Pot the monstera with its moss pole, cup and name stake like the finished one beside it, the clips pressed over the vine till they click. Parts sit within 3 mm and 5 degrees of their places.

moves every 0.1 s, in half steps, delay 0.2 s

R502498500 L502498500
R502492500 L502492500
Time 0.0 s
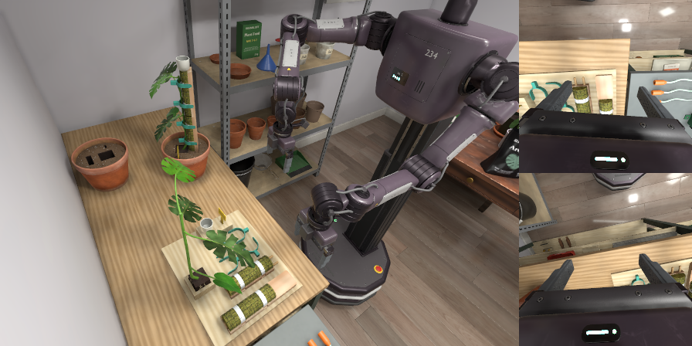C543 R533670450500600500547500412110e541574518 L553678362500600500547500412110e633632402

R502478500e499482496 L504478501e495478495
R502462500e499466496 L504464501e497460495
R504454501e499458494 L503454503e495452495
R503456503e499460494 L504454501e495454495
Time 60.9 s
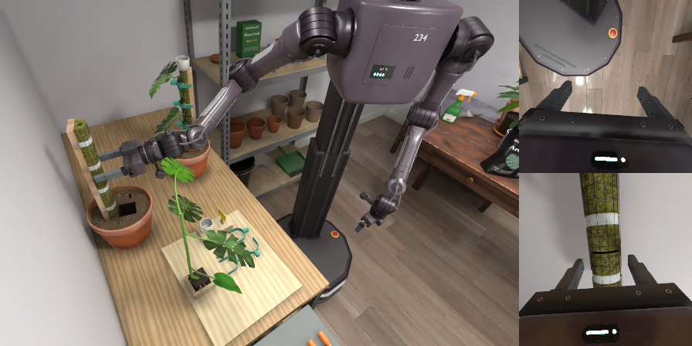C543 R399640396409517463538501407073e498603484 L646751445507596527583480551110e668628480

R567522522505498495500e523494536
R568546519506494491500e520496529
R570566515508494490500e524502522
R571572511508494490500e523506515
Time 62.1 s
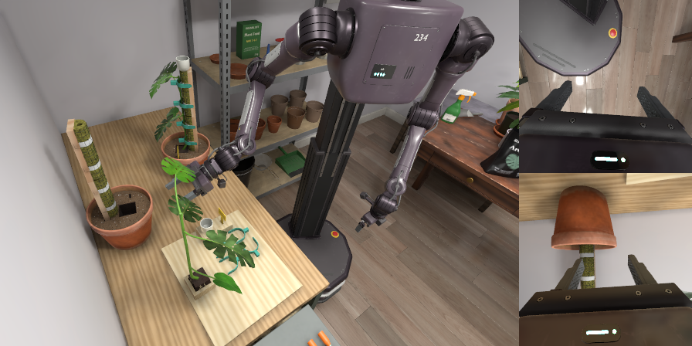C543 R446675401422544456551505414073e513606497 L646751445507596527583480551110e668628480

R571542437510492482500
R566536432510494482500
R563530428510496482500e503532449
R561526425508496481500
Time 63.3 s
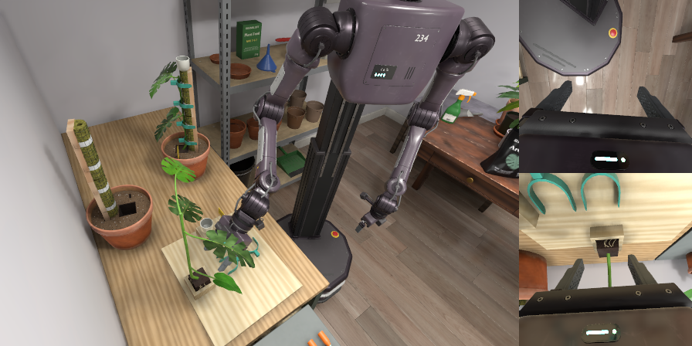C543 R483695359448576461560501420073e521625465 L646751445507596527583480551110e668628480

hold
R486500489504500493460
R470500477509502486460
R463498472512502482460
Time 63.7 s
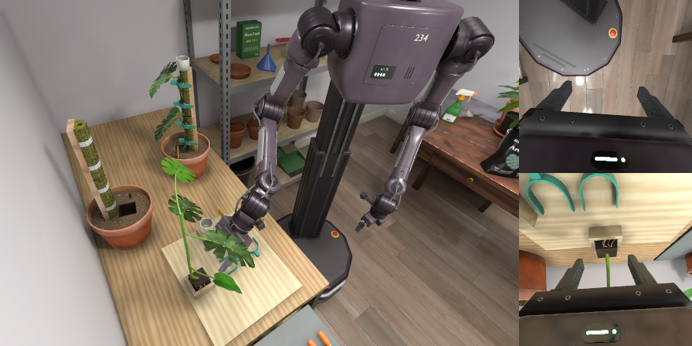C543 R483695359448576461561501420073e521625465 L646751445507596527583480551110e668628480

R463498472512500480500
R468498477512500482500
R473496482511500486461
R477496483509500488500
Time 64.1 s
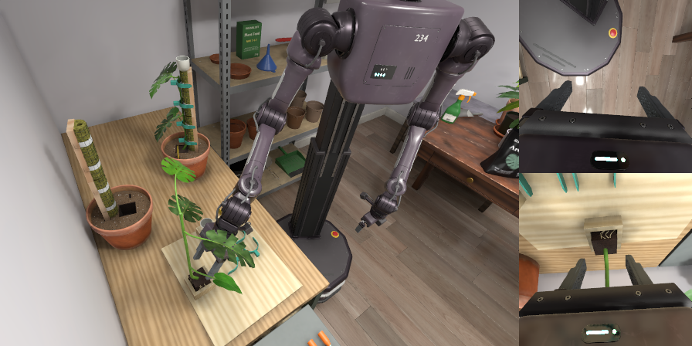C543 R474695352459586469560500420058e523626455 L646751445507596527583480551110e668628480

R481496486506500489500
R489498494
R498496500500500498500
hold
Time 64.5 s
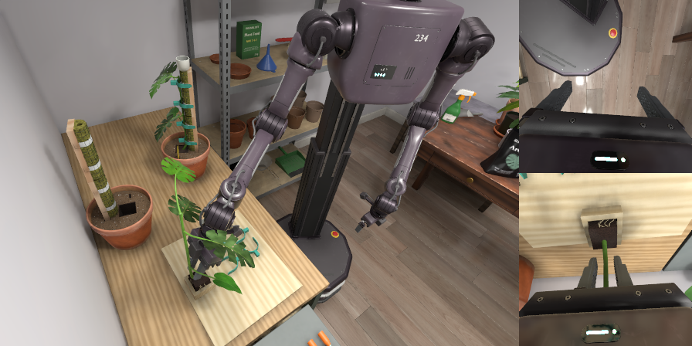C543 R469695348467591475560499420026e522626444 L646751445507596527583480551110e668628480

hold
hold
hold
R500500502500500500497
hold
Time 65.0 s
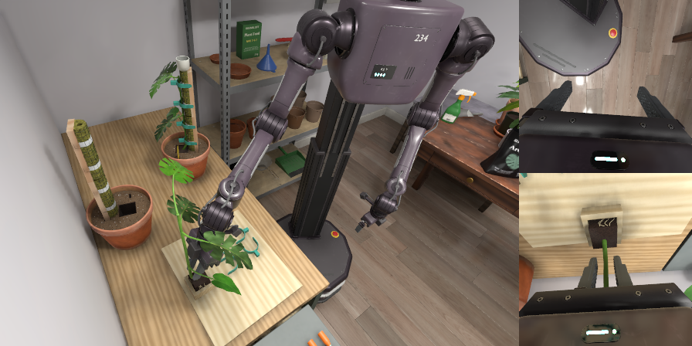C543 R469695349467591475560499420026e523626444 L646751445507596527583480551110e668628480

hold
hold
R504496501
R504496501500500500497
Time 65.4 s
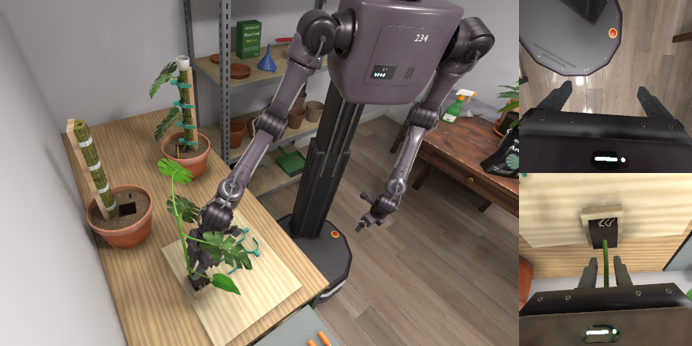C543 R469695349468591475560499420026e523626444 L646751445507596527583480551110e668628480

R502498502
R502498502500500500497
hold
R502498502500500500497
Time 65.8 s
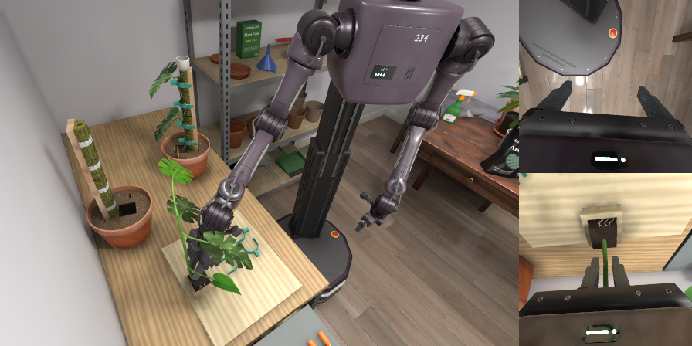C543 R469695348468591475560499420020e523626443 L646751445507596527583480551110e668628480

hold
R502498502500500500497
hold
R502496502500500500497
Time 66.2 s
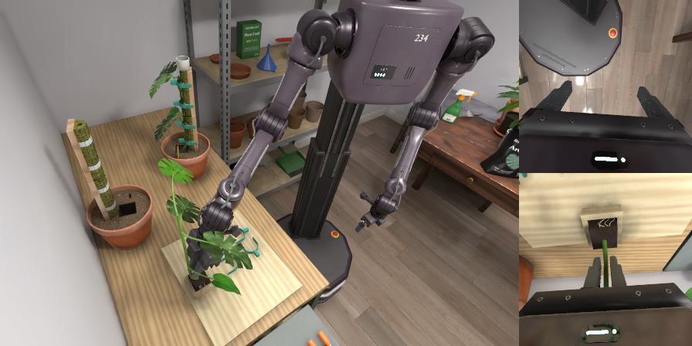C543 R469695349468591475560499420014e523626443 L646751445507596527583480551110e668628480

hold
R502498500500500502497
hold
hold
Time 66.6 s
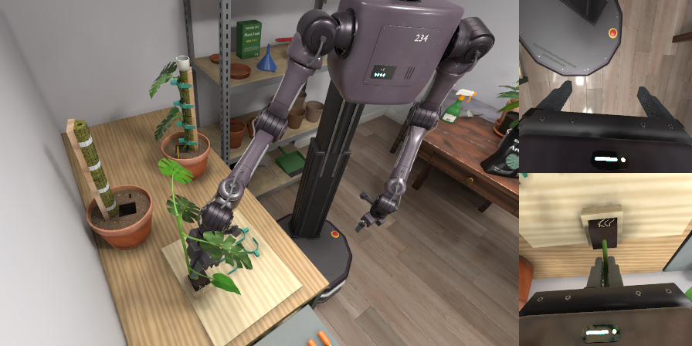C543 R469695348468591475560499420008e522626444 L646751445507596527583480551110e668628480

hold
hold
R502476502
R502452502
R502442502
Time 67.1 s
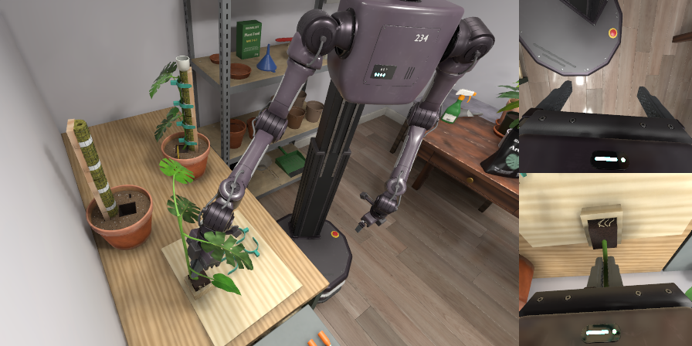C543 R469695348467591475560500420007e522626444 L646751445507596527583480551110e668628480

R502442502
R502440500
R497442503498500500500
R478448518491500504500
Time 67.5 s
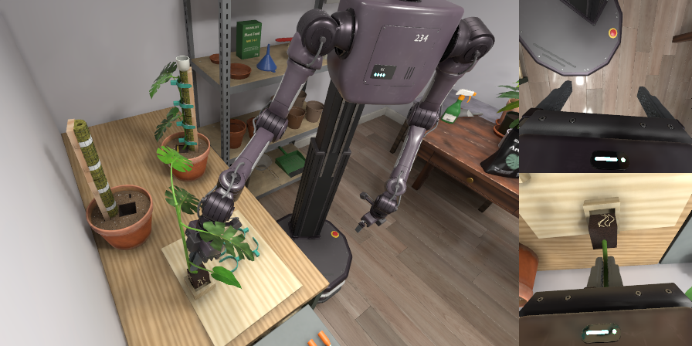C543 R469684349467591475560500420007e523626445 L646751445507596527583480551110e668628480

R458456534483500511500
R443462547481500512500e504502550
R433464555481500512500
R429464556484502509500
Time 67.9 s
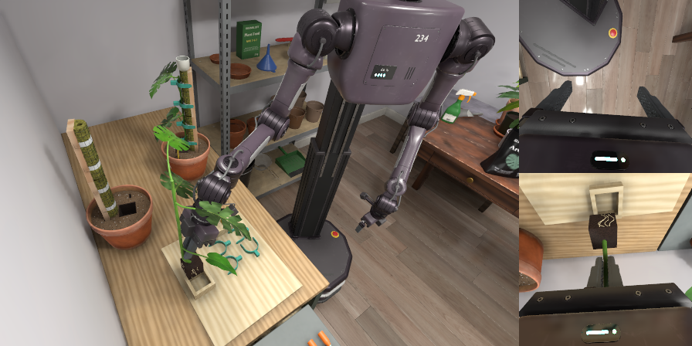C543 R464673352464588469560497420007e525627450 L646751445507596527583480551110e668628480

R431464555488502508500
R433462553493502505500
R435460556496502501500
R437458554
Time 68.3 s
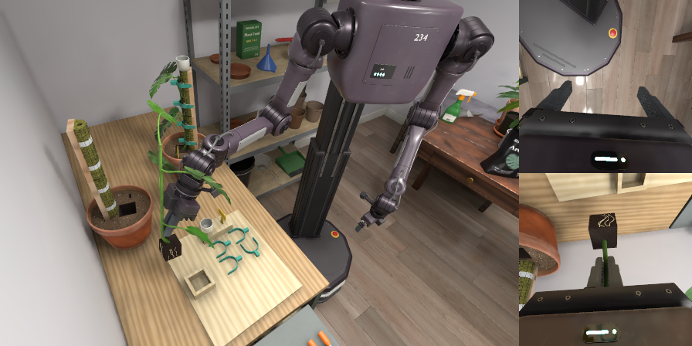C543 R448665364457581459560491420007e527627457 L646751445507596527583480551110e668628480

R442460551502502498500
R454466541
R469476528502500498500
R486486516
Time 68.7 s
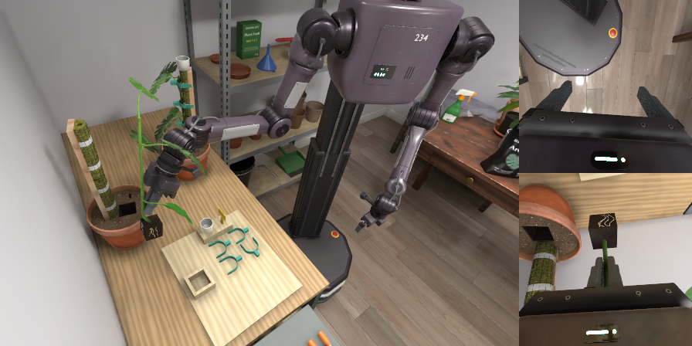C543 R434657375457580458559490420007e526627452 L646751445507596527583480551110e668628480

hold
R503498503
hold
R499498506500502500500
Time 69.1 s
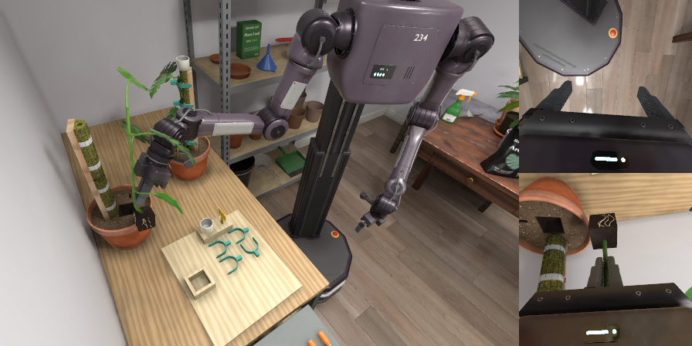C543 R429654379458581459559490420007e524627449 L646751445507596527583480551110e668628480

R481496521505506497500
R463496539509512494500
R445496556512518490500
R434496568515520489500
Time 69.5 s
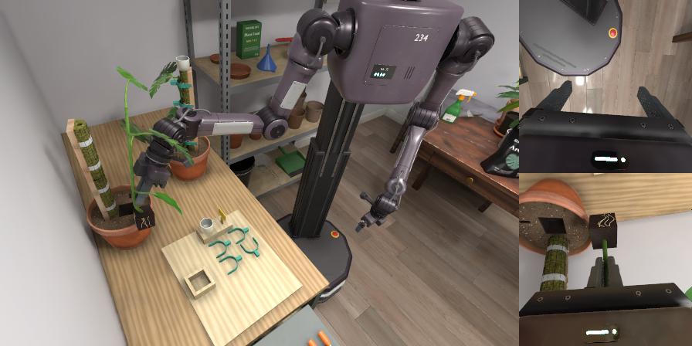C543 R427654380458582461557491418007e522626449 L646751445507596527583480551110e668628480

R432496569515520489500
R438500562514520491500
R452510541509514494500
R469522520505506497500
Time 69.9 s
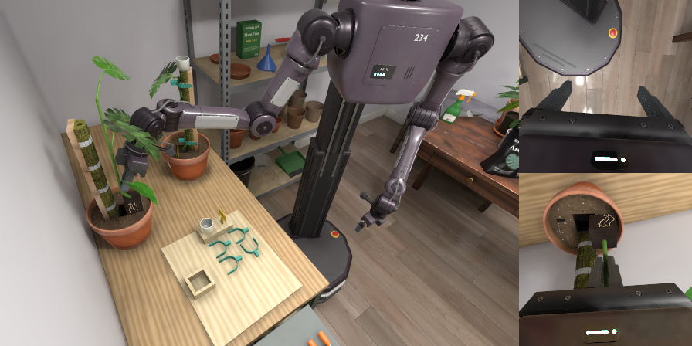C543 R413654394460589476544496410007e511621447 L646751445507596527583480551110e668628480

R482528506
R492526500
R496522499
R500518500
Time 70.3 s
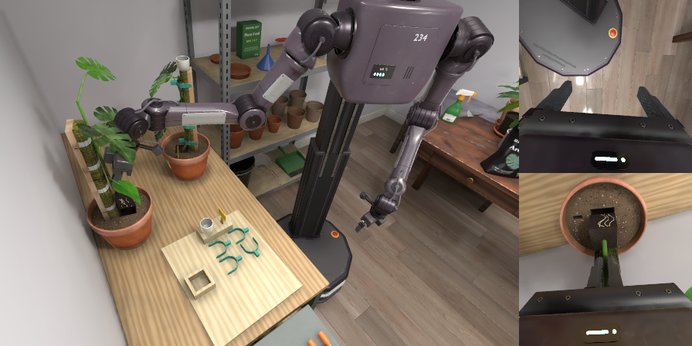C543 R404659399462591483538499408007e504617448 L646751445507596527583480551110e668628480

R502516502
R503518503
R503518503
R502514502
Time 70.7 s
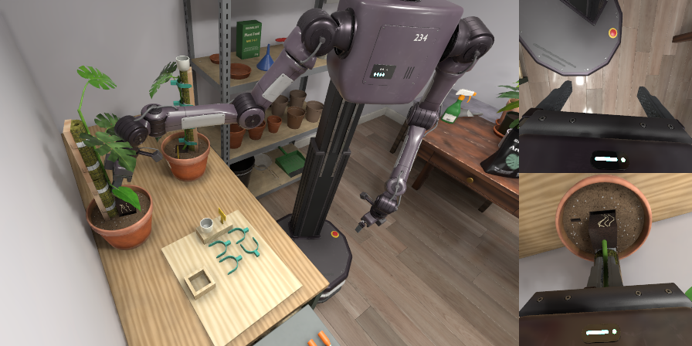C543 R404665398462591483538499408007e503616449 L646751445507596527583480551110e668628480

R502508502
hold
hold
hold
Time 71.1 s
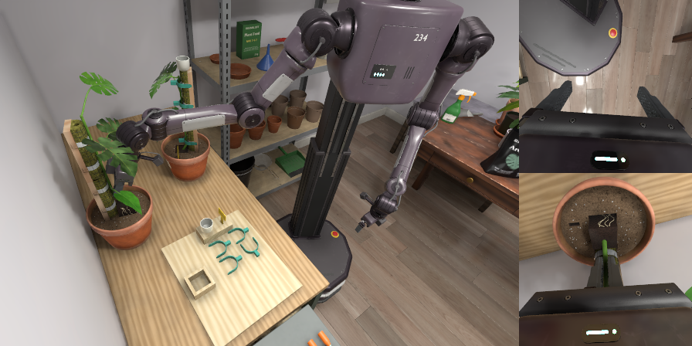C543 R404668398462591483538499408007e503616449 L646751445507596527583480551110e668628480

hold
hold
R503494503
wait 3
R503512503
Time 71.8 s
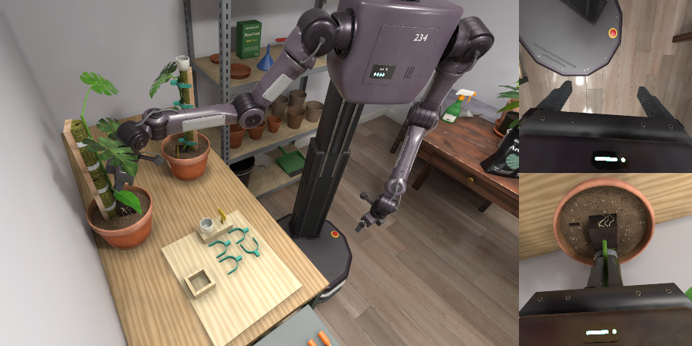C543 R404668398462591483538499408007e503616449 L646751445507596527583480551110e668628480

R503526503
R503530503
R503530503500500498500
R502528500
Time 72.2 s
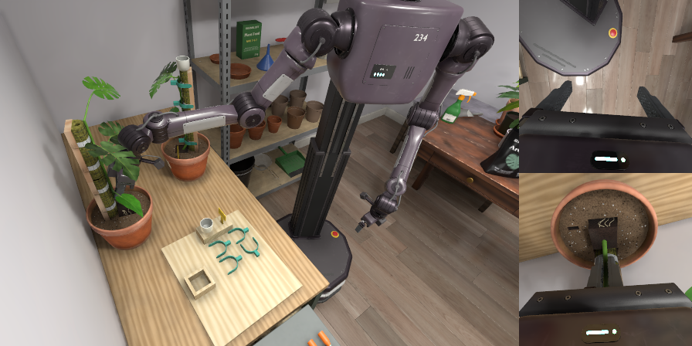C543 R404672398461591483538499408007e503616450 L646751445507596527583480551110e668628480

R504526501
R503514503
hold
hold
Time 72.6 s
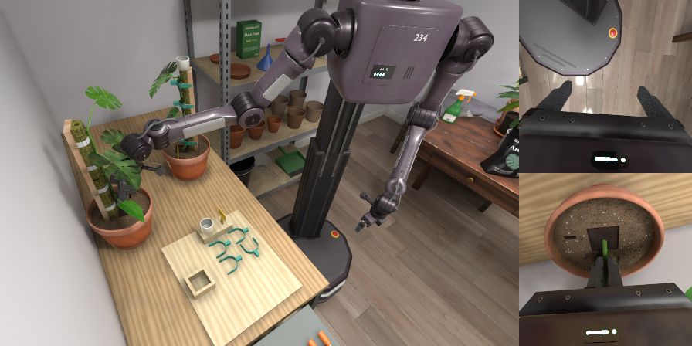C543 R404678398462591483538499408007e503616450 L646751445507596527583480551110e668628480

hold
R503502503500500500519
hold
hold
hold
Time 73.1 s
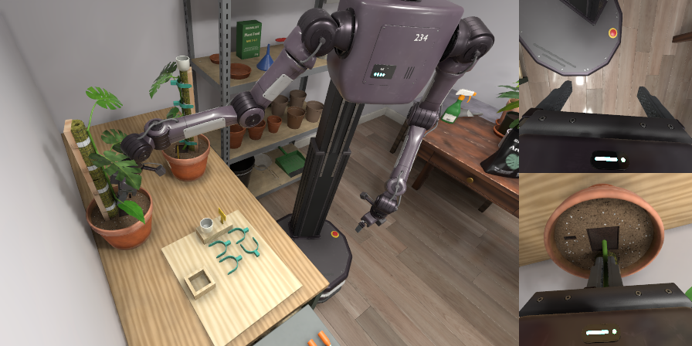C543 R404678398461591483538499408007e503616450 L646751445507596527583480551110e668628480

R500496502
hold
hold
hold
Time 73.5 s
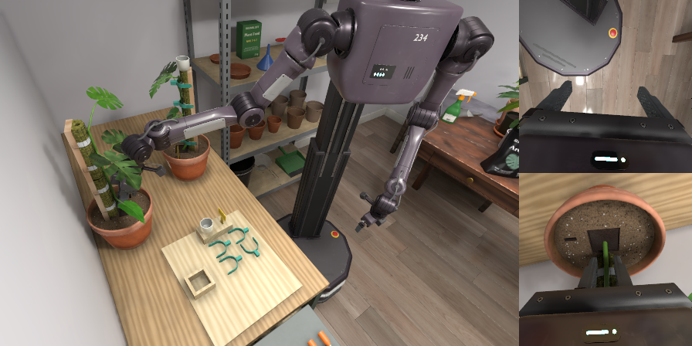C543 R404679398462591483538499408026e503616450 L646751445507596527583480551110e668628480

hold
R521498509496500507500
R539498517494500519500e554536554
R556496524493502525500e572538577
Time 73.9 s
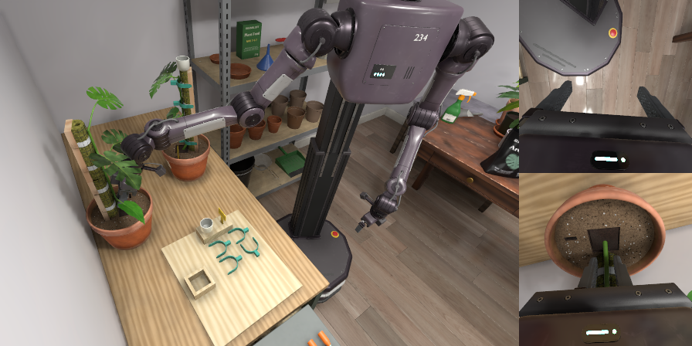C543 R404679398461590483538499408026e503616450 L646751445507596527583480551110e668628480

R564492526490502528500
R566494524490500528500
R567498521493500523500
R579502515502498511500
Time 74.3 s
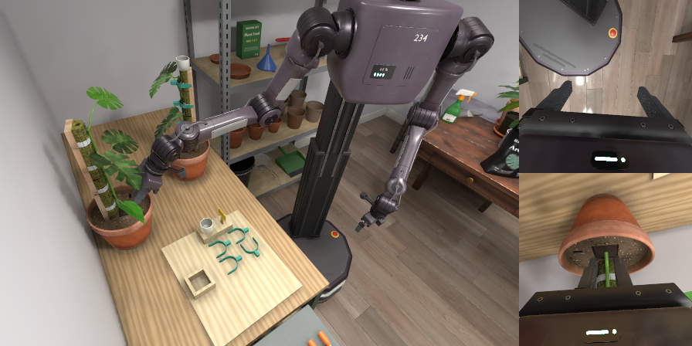C543 R418678404442578477538500407026e522624470 L647751445507596527583480551110e668628480

R594504510513498499500
R603506506518498492500
R607508505519498488500
R607508507519496488500
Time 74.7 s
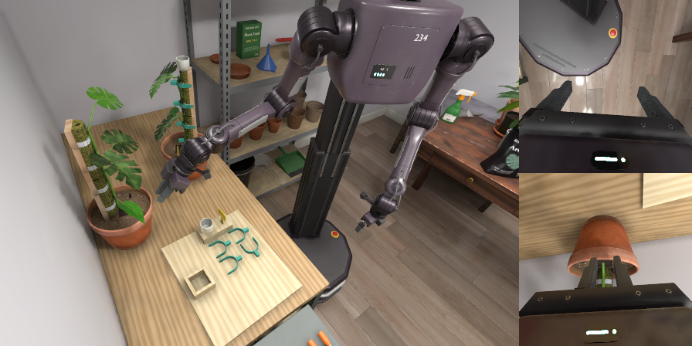C543 R435679406440578480539506408026e531624479 L646751445507596527583480551110e668628480

R607510507519496488500
R607512507517496485500
R605514506516494483500
R607514507516494483500
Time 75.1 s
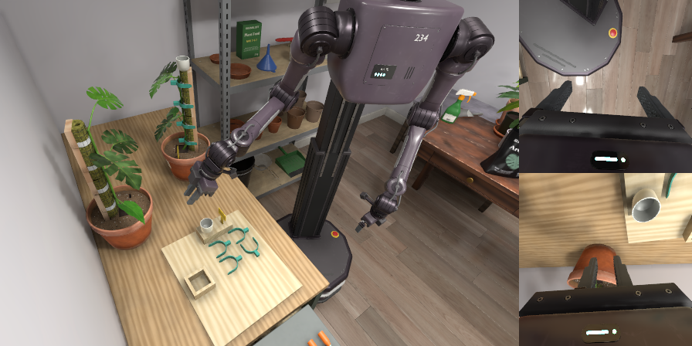C543 R462681408450586491543516411026e536621489 L646751445507596527583480551110e668628480

R607514507514492483500
R605514506512492482500
R607516507512492482500
R607518507510490482500
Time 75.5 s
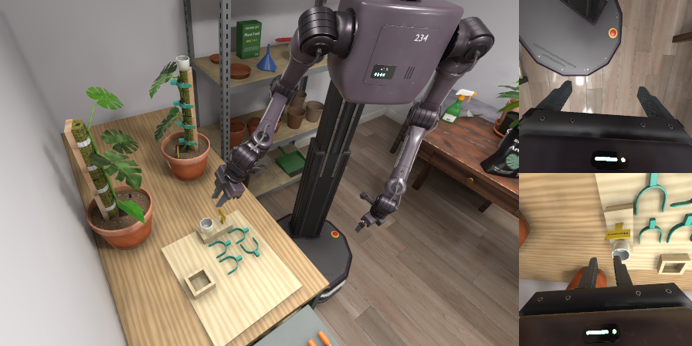C543 R486685409462592499550519416026e535617494 L646751445507596527583480551110e668628480

R607518509508490481500
R607518507506490481500
R607518507504488480500
R609516507504490480500
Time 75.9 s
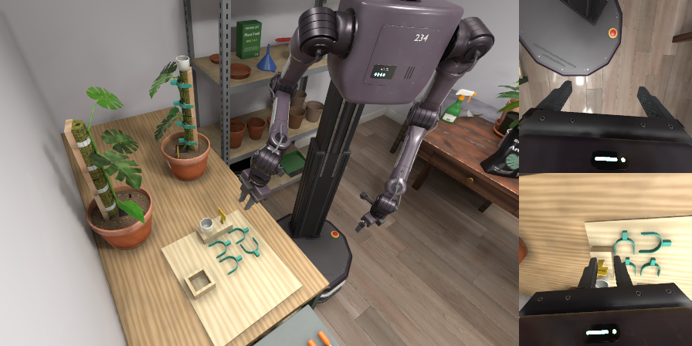C543 R507688411473596502558518420026e535616495 L646751445507596527583480551110e668628480

R607516507502490480500
R603514506502492480500
R599512505502494482500
R579508503501494488500
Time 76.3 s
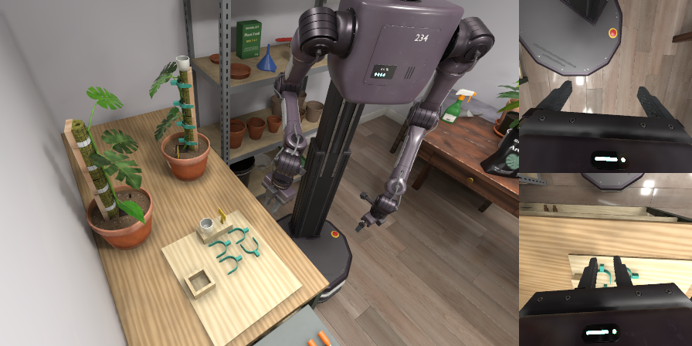C543 R531692412488599503566511426026e539616497 L646751445507596527583480551110e668628480

R554506503500496492500
R526502502
R508500502
R500500502500500498500
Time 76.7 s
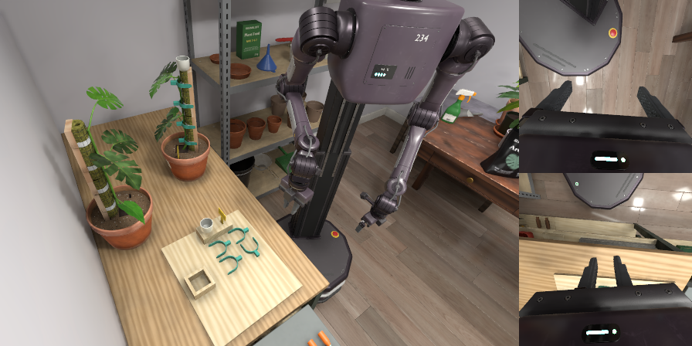C543 R546694413496600504569506428026e541616497 L647751445507596527583480551110e668628480

hold
hold
hold
hold
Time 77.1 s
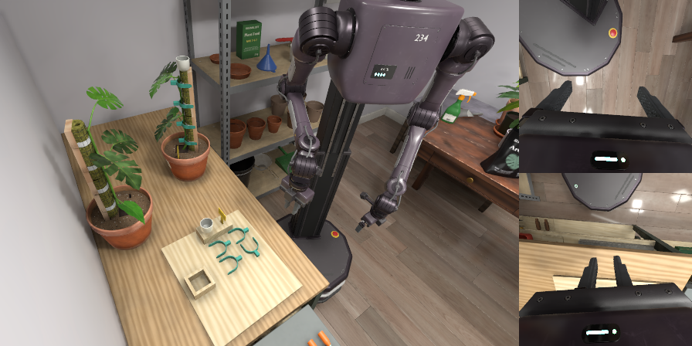C543 R546694413496600504569505428026e543616497 L647751445507596527583480551110e668628480

hold
R498502502
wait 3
B500499498
B499497492
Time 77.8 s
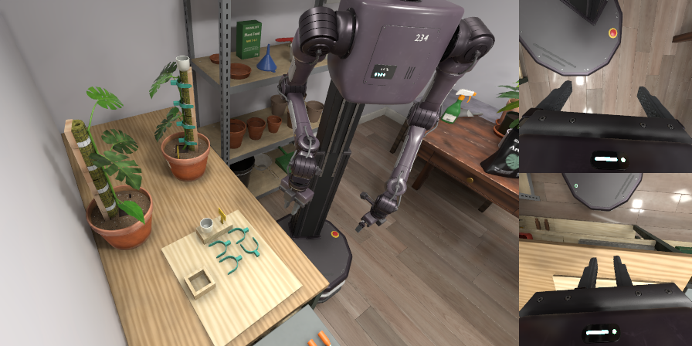C543 R546694413496600504569505428026e543616497 L647751445507596527583480551110e668628480

B497493483
B496489473
B495485465
B493483457
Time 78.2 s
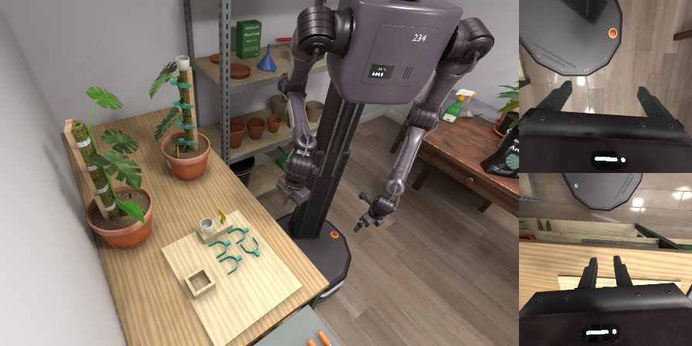C543 R542694415496600504567506426026e542616499 L644751444507596527585480548110e667628479

B491480450
B490477443
B490475437
B489473431
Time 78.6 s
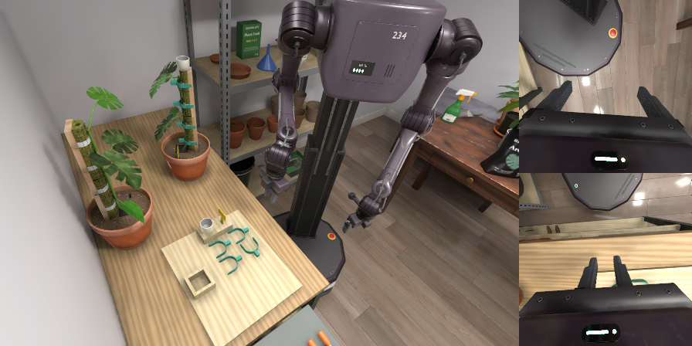C543 R523694429497600505554506416026e537616513 L628751441512596525592480533110e656628471

B488471427
B487470425
B486469423
B486469421
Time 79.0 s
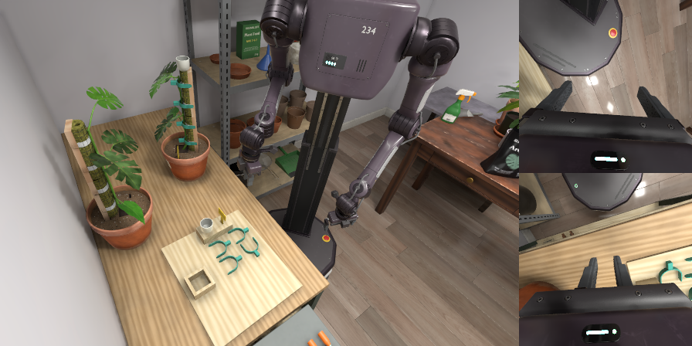C543 R504694449498600505536506407026e534616526 L609751440517596523597480515110e645628465

B486469421
B486469422
B487469423
B488471427
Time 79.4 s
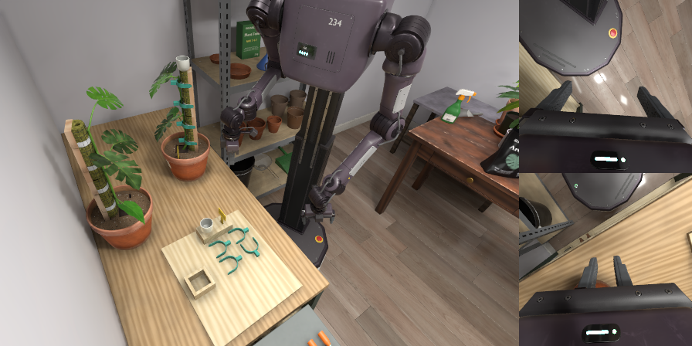C543 R485694484500600505509505401026e535616551 L583751446522596517597480488110e622628460

B488473431
B489475436
B490477441
B492479448
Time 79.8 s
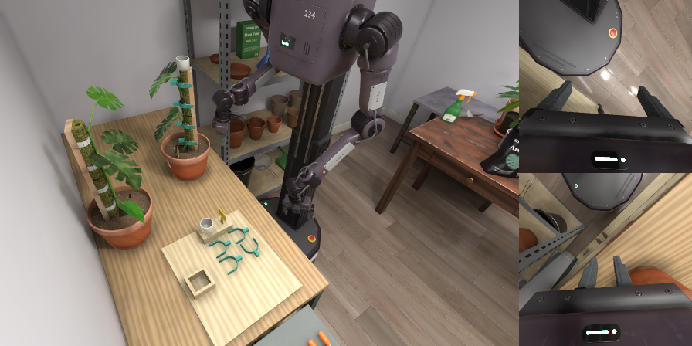C543 R477695510501600505490505401026e539616565 L566751454525596513593480469110e609628460

B493482456
B494485464
B495489472
R502498498 B497492480
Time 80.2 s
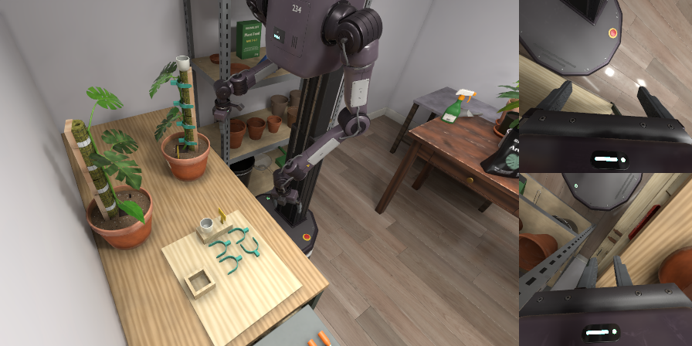C543 R475694532502600505475505403026e545616577 L555751463527596508587480455110e597628463

B499496489
hold
hold
hold
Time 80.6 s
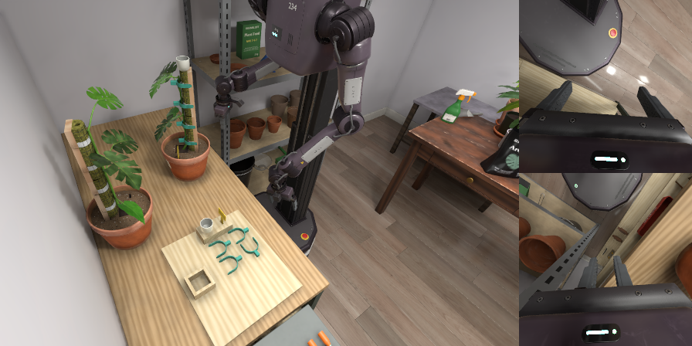C543 R475694540502600505470505405026e548616582 L551751467527596507585480451110e592628464

hold
hold
R503490476496496501500 L499488484496502507460
R506478444492494500500 L498478463492506517460
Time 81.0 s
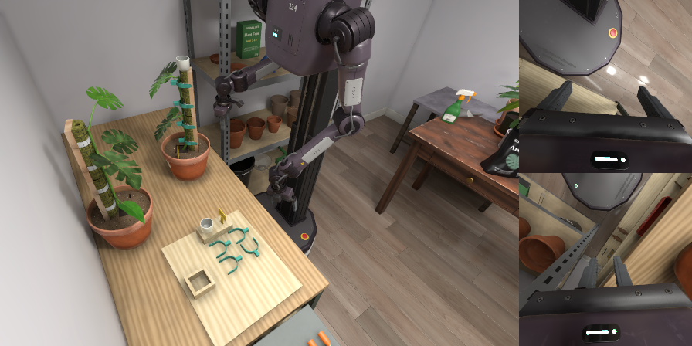C543 R475694539502600505470505405026e548616582 L551751466527596507585480451110e593628464

R509470422487492501500 L497468448489508522460
R510464408485488503500 L494458441486510526500
R509460402483488503500 L493450437484512527500
R504460403483488503500 L491446439484512527460
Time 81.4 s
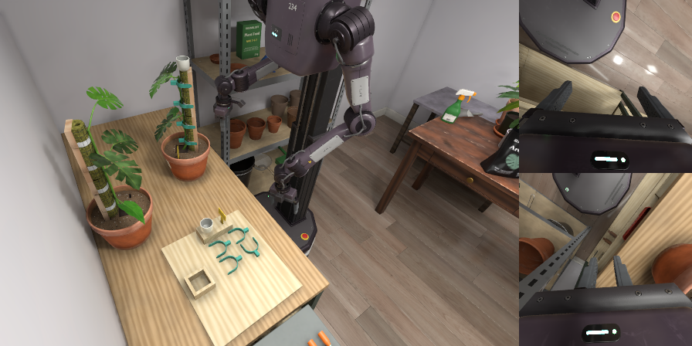C543 R476689526501600498475498403026e545618582 L550745457514599500585487448106e601625461

R500458404483486504500 L486442442484512527460
R496456405484486507500 L482438443482512527460
R494452405484486509500 L479436444482512527472
R491452408484486509500 L477434446482512525500
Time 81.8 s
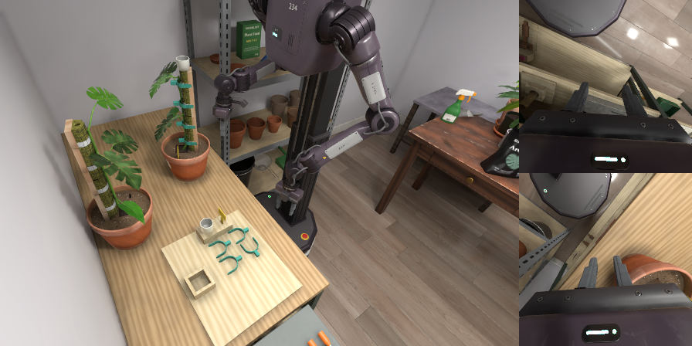C543 R477679501498599484487484402026e535623578 L547731442490598485580499440041e618614450

R489450410483486511500 L474434447480512524500
R486446411485486513500 L470436451478512524500e521464461
R482446414486486516500 L466438456478512524500
R479444416486484516500 L462442459478512524500
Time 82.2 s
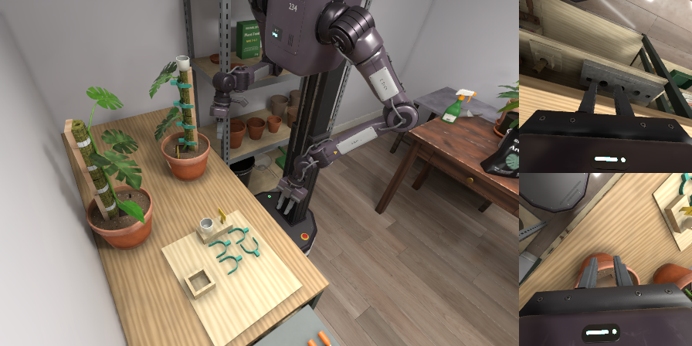C543 R475669482493596474498473404026e528627573 L543718431473593475575504433028e623607443

R477440417486484517500 L459450461477510522500
R474438419488486520500 L457456464475510521500
R472438422491486523500 L454464466475510521500
R471438424493484523500 L457472470477508520500
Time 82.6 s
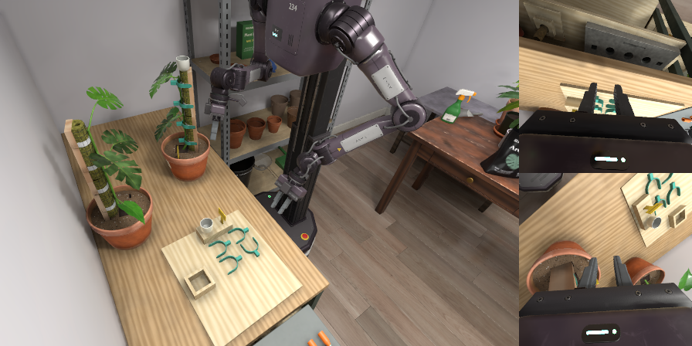C543 R470655460483591462515465408026e511630561 L532705420453579461567504426028e625603438

R469434424495484523500 L464480478483506515500
R469432426497486526500 L474488488487504512500
R468432430498486526500 L487494495
R468432432500486527500 L498498500498500502500
